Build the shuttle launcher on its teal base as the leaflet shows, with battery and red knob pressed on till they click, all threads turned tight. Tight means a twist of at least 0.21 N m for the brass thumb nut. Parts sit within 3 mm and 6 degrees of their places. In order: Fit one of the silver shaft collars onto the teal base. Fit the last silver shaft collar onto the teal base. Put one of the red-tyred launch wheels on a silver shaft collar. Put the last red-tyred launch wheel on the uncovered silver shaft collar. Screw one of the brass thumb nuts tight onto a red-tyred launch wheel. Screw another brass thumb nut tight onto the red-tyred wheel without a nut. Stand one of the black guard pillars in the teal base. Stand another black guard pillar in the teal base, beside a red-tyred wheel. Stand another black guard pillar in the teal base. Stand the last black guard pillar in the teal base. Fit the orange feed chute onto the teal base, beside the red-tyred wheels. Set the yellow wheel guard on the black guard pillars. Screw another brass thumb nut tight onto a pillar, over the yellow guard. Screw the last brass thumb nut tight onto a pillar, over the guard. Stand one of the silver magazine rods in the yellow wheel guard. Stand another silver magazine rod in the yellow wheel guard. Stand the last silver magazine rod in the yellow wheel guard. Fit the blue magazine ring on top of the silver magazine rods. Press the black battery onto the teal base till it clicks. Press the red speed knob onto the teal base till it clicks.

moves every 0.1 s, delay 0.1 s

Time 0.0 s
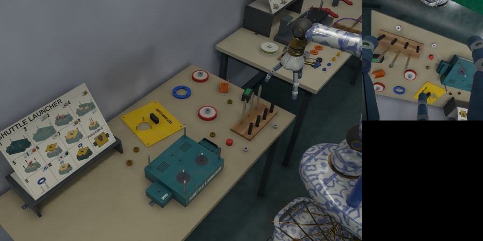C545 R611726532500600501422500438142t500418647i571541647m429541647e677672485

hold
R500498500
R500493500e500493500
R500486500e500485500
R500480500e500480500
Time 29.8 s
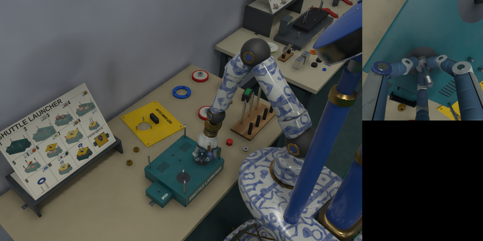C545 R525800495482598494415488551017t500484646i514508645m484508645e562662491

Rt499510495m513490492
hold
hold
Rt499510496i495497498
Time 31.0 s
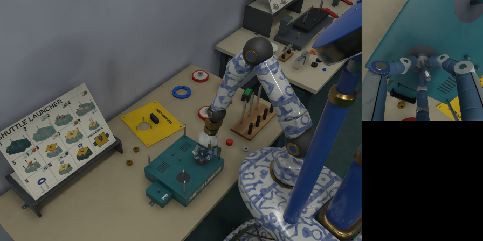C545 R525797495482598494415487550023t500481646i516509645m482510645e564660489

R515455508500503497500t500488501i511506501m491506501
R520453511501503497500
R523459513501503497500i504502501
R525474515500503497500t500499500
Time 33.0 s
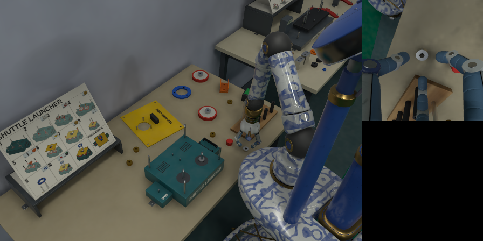C545 R579809525499600500426500567049t500467646i529516647m472516646e584666508

hold
hold
R500506500t500501500i498500500
R500512500t500505500i495498500m504498500
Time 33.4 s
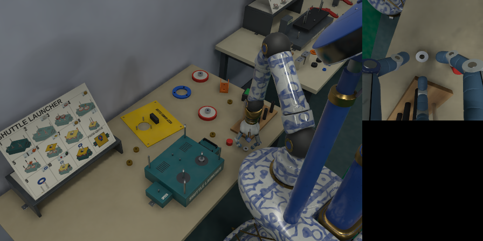C545 R579810525499600500426499567049t500467646i529516647m472516646e584668509

R500515501500501499500
R501517500t500505500i495497500m504498500
R500514500500500500500t500504500i495497500m504498500
R500508500t500504500i495497500m504498500
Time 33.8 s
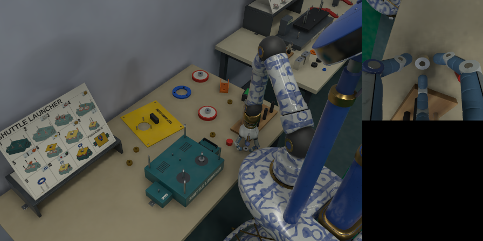C545 R579818525500600500426500568038t500474646i523513647m476514646e582675514

R501504500t500504500i495497500m504498500
Rt500504500i495497500m504498500
Rt500504500i495497500m504497500
Rt500504500i495497500m504497500
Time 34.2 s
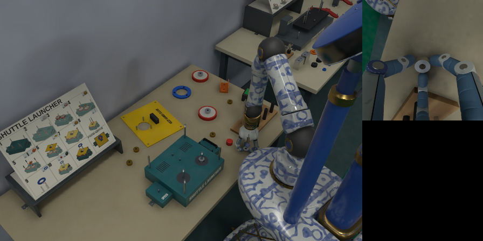C545 R579819525500600500426500567028t500478646i518511647m480512646e582676514

Rt500504500i495497499m504497500
Rt500505500i495497499m504498500
Rt500502499i496497498m503498499
Rt500506497i491495495m508495496
Rt500510495i486492492m513492492
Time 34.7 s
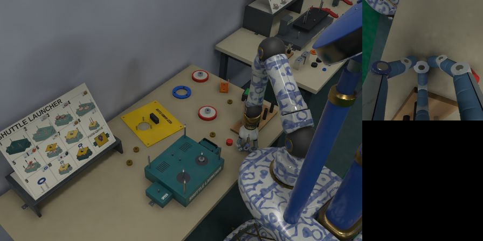C545 R579819525500600500426500568021t500481647i514509647m483510647e582676514

Rm514493492
Rt500510495m513493493
hold
R499498500
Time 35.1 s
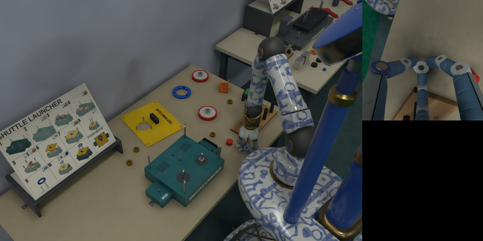C545 R579819525500600500426500568019t500481646i514508646m484509646e582676514

R498490499
R497480498
R491467496
R485455495
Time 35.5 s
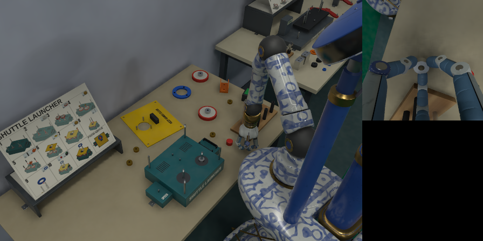C545 R578812525500600500426500568019t500482646i514508646m484509646e581668508

R482447493
R480445491499500499500
R474449487
R467455482
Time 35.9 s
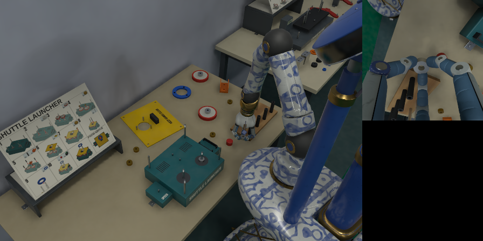C545 R571792522500600500426500568019t500482646i514508646m484509646e580654492

R460470474
R455485467
R452495463499500499500
R450498462
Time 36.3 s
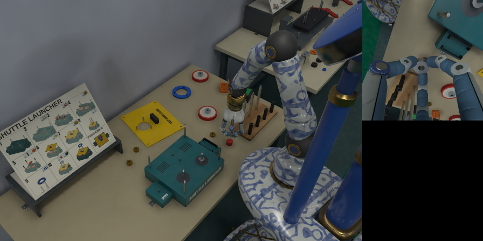C545 R551778509501600500426501568019t500482646i514508646m484509646e574647472

R451500461499500500500e477504479
R452500461
R452501461
R452502463
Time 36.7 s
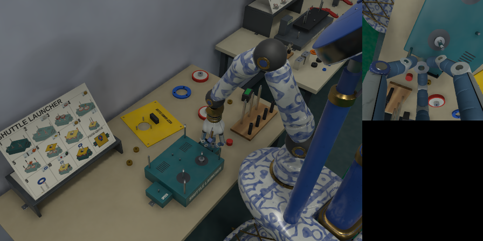C545 R532778493502600499427502568019t500482646i514508646m484509646e566648464

R453504465499501500500
R456506468
R464506474
R472506480
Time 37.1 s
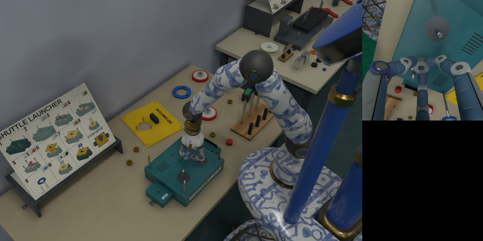C545 R511780478503600499427503569019t500482646i514508646m484509646e555653457

R484509489
R493510496
R498506499
hold
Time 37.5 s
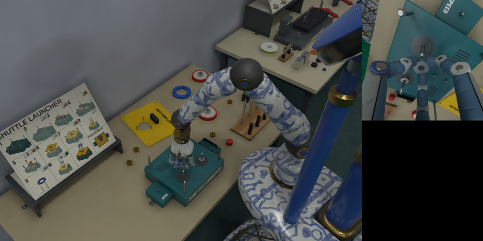C545 R503783472502600499427503569019t500482646i514508646m484509646e549657455

hold
R500500500
hold
R500502499500500501500
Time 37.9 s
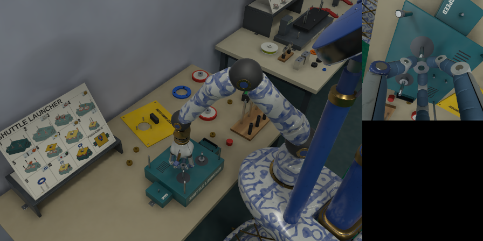C545 R503784472502600498427502569019t500482646i514508646m484509646e549658455

R501503498501500501500
R501504499501500501500
R500505499i487494493m512492493
R500506500
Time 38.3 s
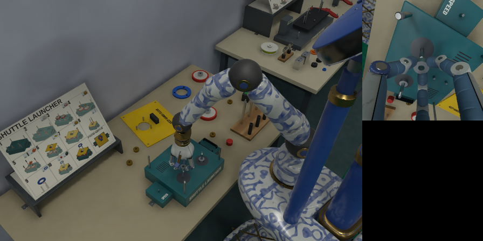C545 R503786471500600499427501569019t500482646i514508646m484509646e548658455

R500505500
R500505500
R500505500
R500505500
